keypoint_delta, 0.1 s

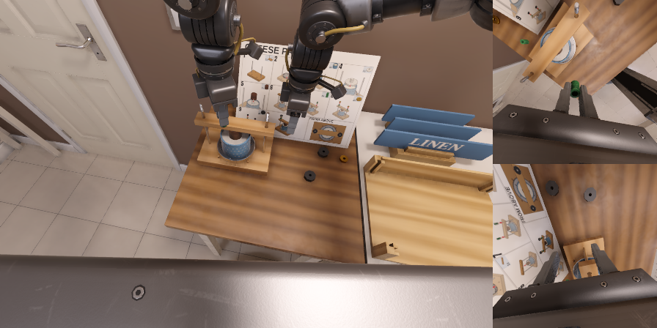R 129 457 423, -1 100 0, -20 0 -98, 60. L -56 368 352, -1 100 -1, 32 -1 -95, 16. Base. Camera 641, 0 85 52, 100 0 0

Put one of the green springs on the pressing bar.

R536545498501501500501500500 L506487516497501508502500493 B500500500
